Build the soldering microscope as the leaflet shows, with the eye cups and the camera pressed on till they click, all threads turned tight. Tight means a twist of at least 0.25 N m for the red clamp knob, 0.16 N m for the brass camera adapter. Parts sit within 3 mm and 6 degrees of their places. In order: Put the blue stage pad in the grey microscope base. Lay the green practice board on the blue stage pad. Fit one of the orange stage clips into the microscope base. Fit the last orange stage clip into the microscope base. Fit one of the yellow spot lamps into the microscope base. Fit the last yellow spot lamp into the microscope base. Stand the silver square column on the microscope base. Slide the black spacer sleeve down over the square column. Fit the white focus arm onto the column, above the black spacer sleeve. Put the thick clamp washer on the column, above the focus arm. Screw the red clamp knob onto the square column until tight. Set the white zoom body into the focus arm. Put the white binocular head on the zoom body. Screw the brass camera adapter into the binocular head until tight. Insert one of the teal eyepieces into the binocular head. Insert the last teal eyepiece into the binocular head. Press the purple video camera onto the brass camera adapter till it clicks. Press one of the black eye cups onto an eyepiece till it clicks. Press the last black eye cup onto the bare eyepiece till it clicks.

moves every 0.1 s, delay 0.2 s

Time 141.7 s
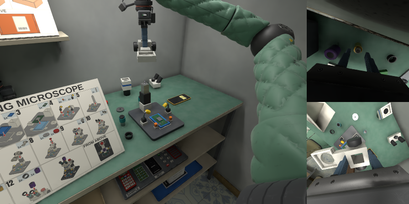C532 R494537420500600501484499599055e606524380 L336607389500600500577500564043e336550260

R499551496499475500500e504523504
R499543497500486500500e500518504
R500533497500495499500e498515504
R500521498e496510504
R500512498499500500500e494506504
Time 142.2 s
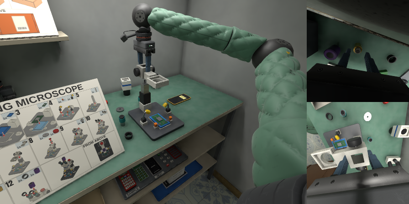C532 R493563418500600501444499583055e611535380 L336607388500600500577500564043e336550260

R500504498e495502503
hold
hold
hold
R500498499500500499500
R499499499
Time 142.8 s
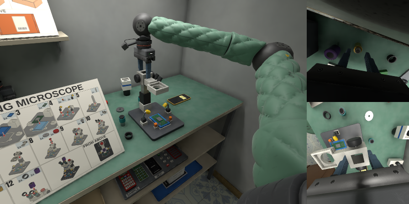C532 R494569418499600501444499583055e613538380 L336607388500600500577500564043e336550260

R499501499499500498500
R500501499
R500502499
R500501498500500500500
R500501498
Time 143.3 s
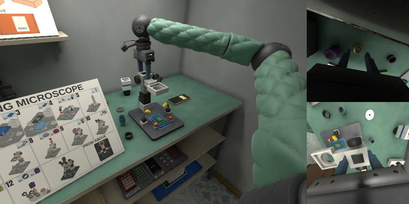C532 R494571418501600500444501583055e612538381 L336608388500600500577500564043e336550260

R500501498
R500501498
hold
hold
hold
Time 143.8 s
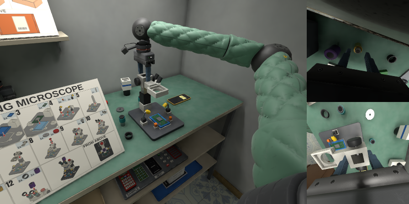C532 R493574418501600500444500583055e612539381 L336607388500600500577500564043e336550260

hold
R500501499
R500506499
R500512498
R500515498
R500514499
R500510499
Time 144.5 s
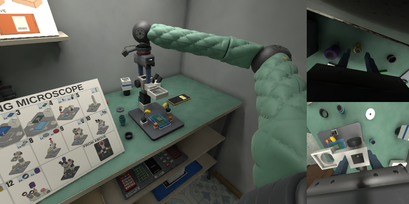C532 R493577418501600500444500583055e613541381 L336607388500600500577500564043e336550260

R500506498
R500505498500500500510
hold
hold
hold
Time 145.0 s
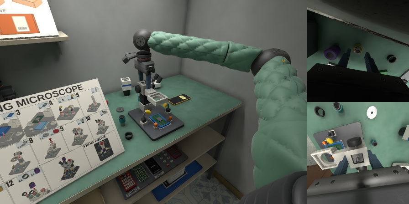C532 R494584418501600500444500583059e614543381 L336607388500600500577500564043e336550260

R499498499
R499491499
R500482498e492494503
R500473498e492488502
R500468496e490489503
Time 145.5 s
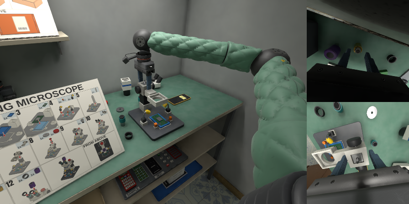C532 R493584419501600500444501583065e613543381 L336608389500600500577500564043e336550260

R499471488e491493503
R499478478e496495501
R500487465e501497499
R500492454e501498499
R499495448e502499499
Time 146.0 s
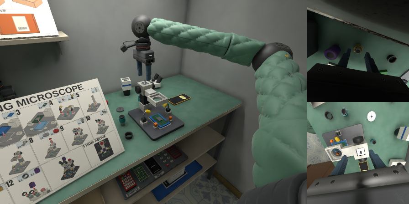C532 R493570414501600500444500583065e613538380 L336607388500600500577500564043e336550260

R498496446e500499500
R498497448500500501500e500499500
R499497450e499498500
R500501458e497499501
R499505466
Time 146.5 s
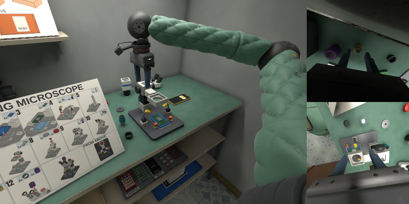C532 R493568391501600501444500583065e616537378 L336607389500600500577500564043e336550261

R499508479
R500509490
R500505496
hold
hold
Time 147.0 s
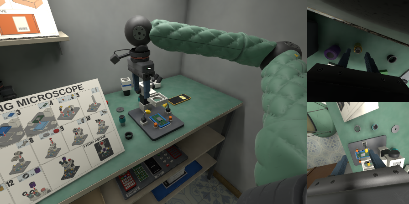C532 R493571375500600501444499583065e617537378 L336607389500600500577500564043e336550261

hold
Re497496501
R500499499e497490499
Re497486498
Re498483497
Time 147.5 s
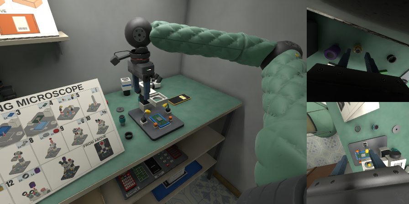C532 R493572374500600500444500583065e617536378 L336607389500600500577500564043e336550261

Re497483497
Re497481496
Re497481496
Re496481496
Re496481496
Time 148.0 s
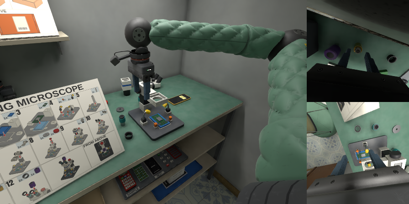C532 R493572375500600500444500583065e619527375 L336607389500600500577500564043e336550261

Re495481496
Re495479495
Re494480495
Re494480495
Re493479495
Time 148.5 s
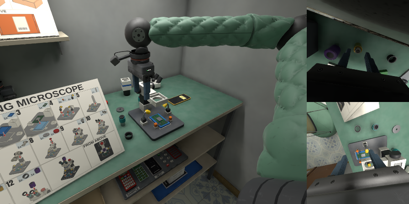C532 R493572375500600500444500583065e619517371 L336607389500600500577500564043e336550261

Re492477494
Re492477493
Re491476492
Re490475492
Re490477493
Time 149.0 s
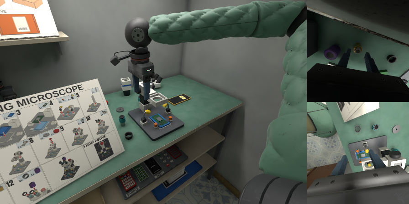C532 R493572375500600500444500583065e619506366 L336607389500600500577500564043e336550261

hold
hold
hold
R495503505e488506511
R489508513500499500491e483513518
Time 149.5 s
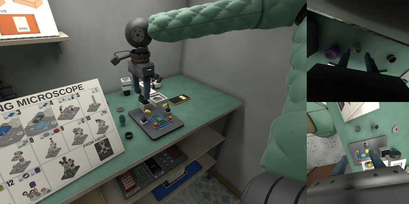C532 R493572375500600500444500583065e618498362 L336607389500600500577500564043e336550261

R481516523
R476521530500499500500
R472524534500498500500e460501521
R470526536500498500500e457502522
R470526538501498500500e455504522
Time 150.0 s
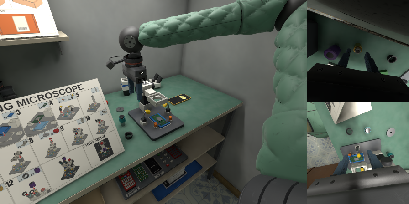C532 R484580386500600500442500582056e610501369 L336607389500600500577500564043e336550261

R470526539501497500500e455508522
R469527539e453511521
R470528537500498501500e454513520
R472530536500498501500e455516519
R474531533501498501500e458521519
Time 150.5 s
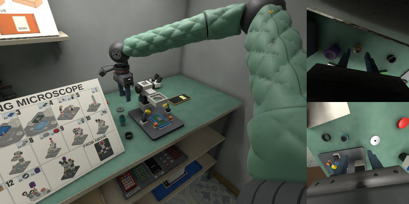C532 R468595407501600499439501579056e589504378 L336607389500600500577500564043e336550261

R480532525501498500500e468533520
R487530516e480542520
R494524508e488539516
R498514502501500501500e493524509
R499506499e492515506
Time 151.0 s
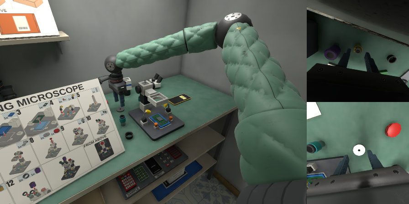C532 R458612421501600499437501577056e575516387 L337608388500600500577500564043e336550260

hold
hold
hold
R501503499
R501508499
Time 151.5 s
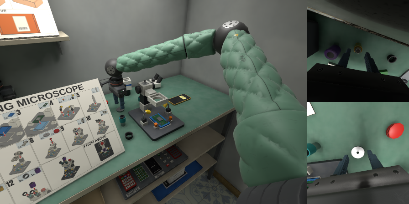C532 R458615421500600500437500577056e575522389 L336607388500600500577500564043e336550260

R501511499
R501511499e493517506
R500508499e494519506
R500505499e494519506
R500501499
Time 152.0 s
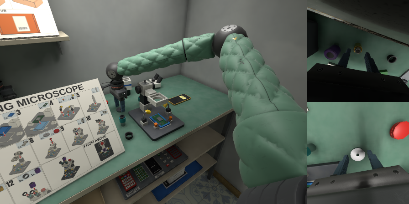C532 R458620421500600500437500577056e576525390 L337607388500600500577500564043e336550260

hold
hold
R499498498501500500476
hold
R500499499500500500500
hold
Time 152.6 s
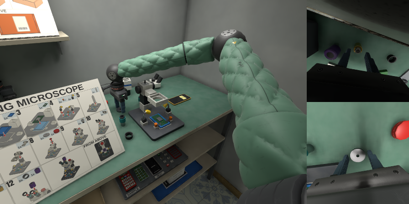C532 R458622421500600500437500577056e576529391 L336607388500600500577500564043e336550260

hold
hold
hold
R500498499500500500490
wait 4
R500490498
R500480498
R501466498e497491498
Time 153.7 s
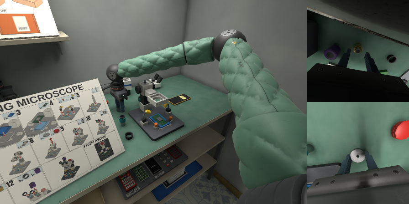C532 R458622421500600500437500577040e576529391 L337608388500600500577500564043e336550260

R503456498500501500500e498485496
R505448498500502500500e501484495
R509445498e504485495
R514447498500502499500e508486494
R518449498500502500500e510487493
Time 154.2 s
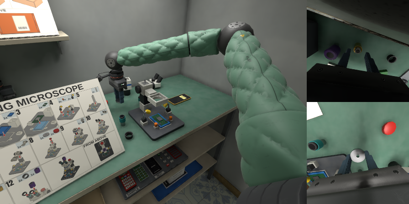C532 R459607421500600500437500578040e580522388 L337607388500600500577500564043e336550260

R523453497500502500500e515490492
R528457497500502500500e518493492
R535462496500502499500e524496491
R541467496500502499500e528500490
R543474495500502500500e530504490
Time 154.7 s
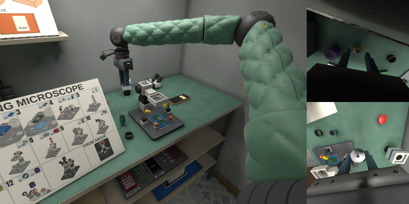C532 R470579420500600500441500580040e592514382 L336607388500600500577500564043e336550260

R540481496500502500500e527506491
R533493496e522508493
R523504497
R512510498
R505510498
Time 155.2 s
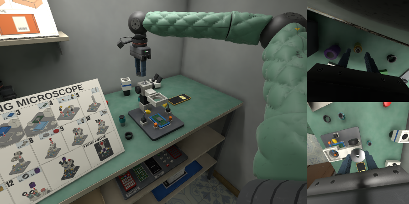C532 R490568419499600500443499582040e610517376 L336607389500600500577500564043e336550261

R501506498
hold
hold
hold
hold
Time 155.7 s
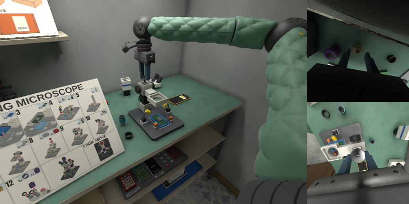C532 R494572418500600500443500582040e614519375 L336607388500600500577500564043e336550260

R499500498500501500500
R499502498
R499503498
R500503498
R500504498
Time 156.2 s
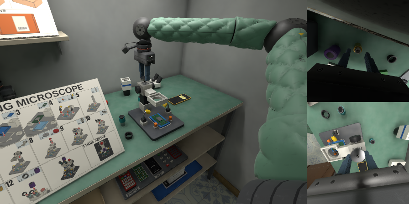C532 R494573418500600500444500583040e613520375 L336607389500600500577500564043e336550260

R500504498
R500503498
R500503499
R500503499
R500503499
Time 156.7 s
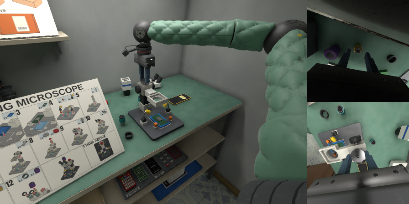C532 R494576418500600500444500583040e614521375 L336607389500600500577500564043e336550260

R500503498
R500502498
hold
R500499499
Re491495503
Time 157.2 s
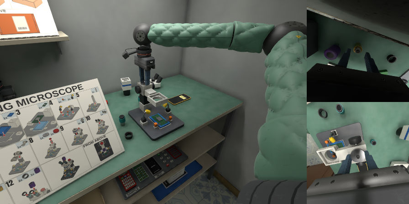C532 R494579418500600500444500583040e614522376 L336607389500600500577500564043e336550260

hold
hold
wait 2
R500499498500500500514
hold
hold
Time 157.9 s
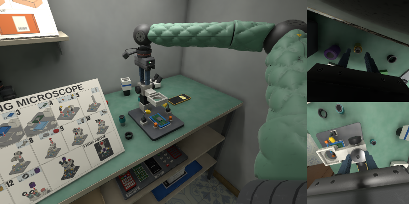C532 R494579418500600500444500583040e614521375 L336607389500600500577500564043e336550261

hold
hold
hold
R500493498
R500485499
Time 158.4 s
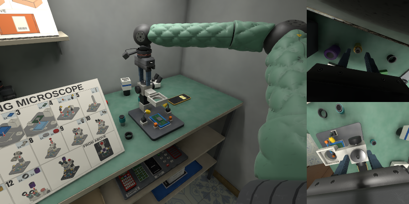C532 R494579418500600500444500583054e614521375 L336607389500600500577500564043e336550261

R496478500
R491475500
R482482502500500499496
R471495507500501499500
R460509510500502500500e454491517
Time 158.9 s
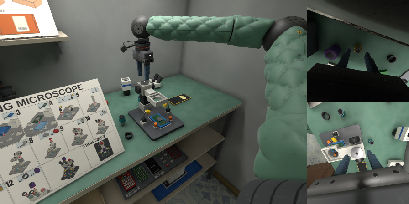C532 R491571419500600500444500583054e612519375 L336607389500600500577500564043e336550261

R455520511500503500500e450495518
R455525511500503500500e448499518
R454528511500503500500e446504518
R454528511501503501500e445507517
R454528511501503501500e444510516
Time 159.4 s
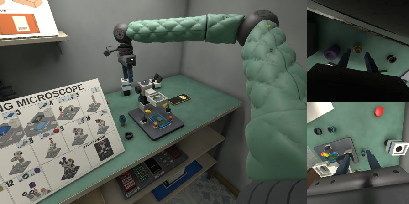C532 R470579425501600499447501585050e592514382 L336608389500600500577500564043e336550260

R455527511500503500500e444512514
R455528511500503500500e441515513
R457530510501503500500e444518511
R460532510501503501500e446519509
R467532508501503501500
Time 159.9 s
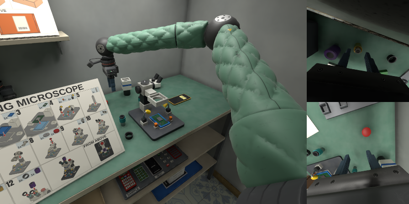C532 R448594431501600499452501588050e566518389 L337607388500600500577500564043e336550260

R477531505
R486527503
R494519501
R499510500
hold
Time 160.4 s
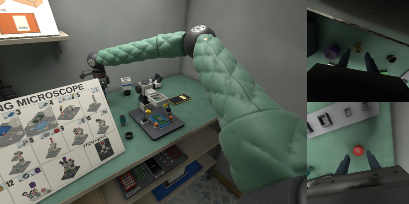C532 R433611435501600499455501589050e549526392 L337607388500600500577500564043e337550260

hold
hold
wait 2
R501499499
hold
hold
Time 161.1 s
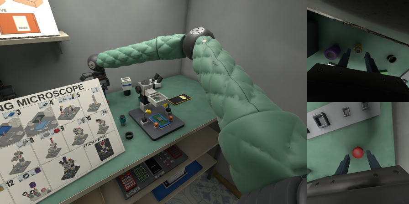C532 R432614435500600500455500589050e549527392 L337607388500600500577500564043e336550260

hold
R501503499500501500500e488506501
R502509500500502500500
R501512500500502500500
R501512499
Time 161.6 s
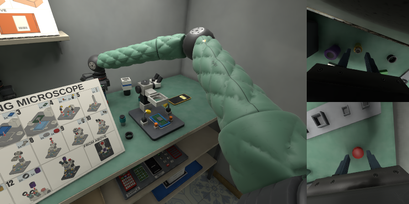C532 R433615435500600500456500590050e549527392 L337607388500600500577500564043e336550260

R500509499
R500505499
R500501498
hold
hold
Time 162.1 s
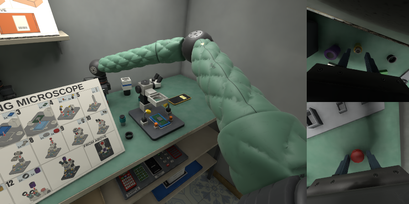C532 R433620436500600500457501590050e548530393 L337607388500600500577500564043e336550260

R501498500500500500478
hold
R500499499
hold
hold
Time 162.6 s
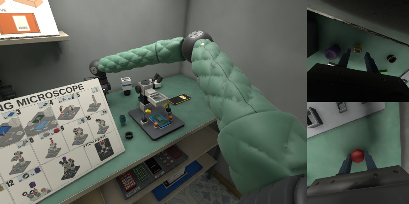C532 R433621436500600500457501590037e548530393 L337607388500600500577500564043e336550260

hold
R502490498
R505481497500498500500e497496499
R516470495501492500500e509491498
R527464491500483500500e522491498
R535461489500472500500e533493497
R539462488500465500500e534495497
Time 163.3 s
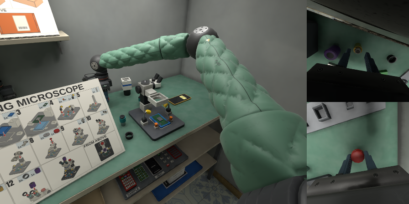C532 R437612434500600500450500586037e552526392 L337607388500600500577500564043e337550260

R540465488500462500500e535498496
R539464488499461500500e535499495
R540463488500460499500e534500494
R540463487500460499500e533500493
R540463487500460499500e533501492
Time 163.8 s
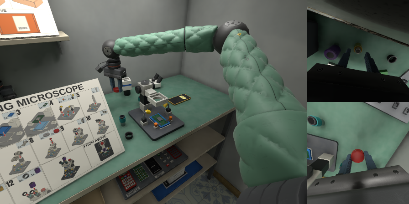C532 R457594428500600500407500538037e575522389 L337607388500600500577500564043e336550260

R540463487500460500500e531502492
R539463487500461500500e530502491
R539465487499462499500e528503491
R537470488499466499500e524505492
R534476489500472500500e523506492
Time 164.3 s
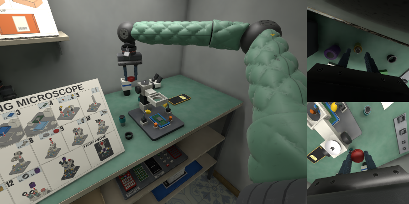C532 R478575423499600501405500467037e597521383 L336607388500600500577500564043e336550260

R528488490500482500500e520507493
R522499492500490499500
R512507495
R504509498500499500500
R501506498
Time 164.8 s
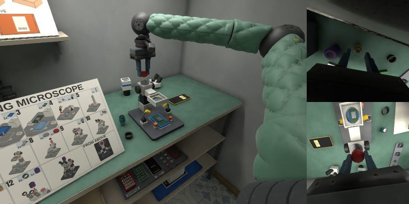C532 R493569418500600500424500435037e612524377 L336607389500600500577500564043e336550261

hold
R500498498
hold
hold
hold
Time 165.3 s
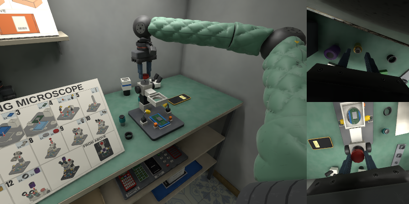C532 R494571418500600500424500435037e614526377 L336607389500600500577500564043e336550260

R499499498
R498499498
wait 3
R500499499
R500501500
R500503500
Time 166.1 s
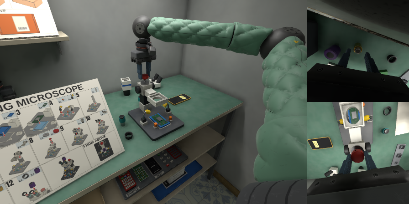C532 R493572418500600500424500435037e613526377 L336607389500600500577500564043e336550261

R499503500
R499503499
R500503498
R500504498
R500504498
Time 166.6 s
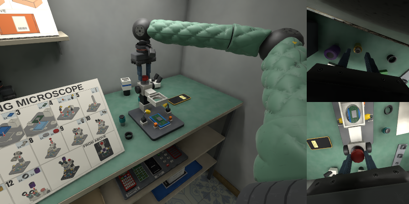C532 R493574419500600500424500435037e613527377 L336607389500600500577500564043e336550260

R500498498
hold
hold
hold
hold
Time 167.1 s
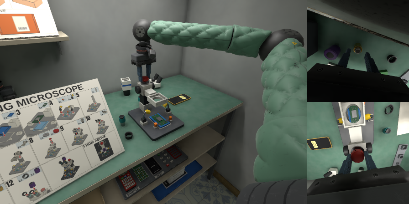C532 R493575419500600500424500435037e613527377 L336607389500600500577500564043e336550261

hold
R499498499500501500500
R499499499500510500500
R500499498500521500500
R500500498500531500500
R500500498500537500500
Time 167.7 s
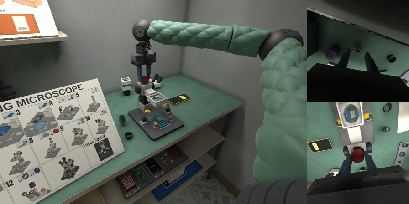C532 R493575419500600500420500439037e613527378 L336607389500600500577500564043e336550261

R499500499500535500500
R499500498500527500500
R499499498500518500500
R499499498500514500500
R499500498500513500500
